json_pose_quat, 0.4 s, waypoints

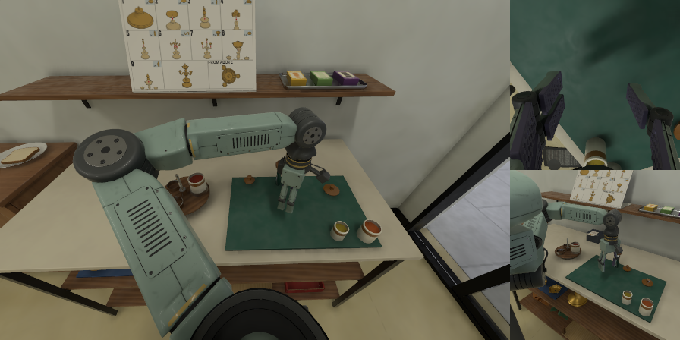R 599 -84 109, 0 1 -100, 92 -39 0, 67. Base. Camera 239 5 553, 73 4 -68, 6 -100 0
{"arm": {"position": [0.599, -0.084, 0.109], "rotation": [0.001, -0.834, -0.552, -0.004], "gripper": 0.067}, "base": [0.000, 0.000, 0.000]}

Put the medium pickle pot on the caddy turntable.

{"arm": {"position": [0.574, -0.184, 0.104], "rotation": [0.002, -0.847, -0.532, -0.001]}}
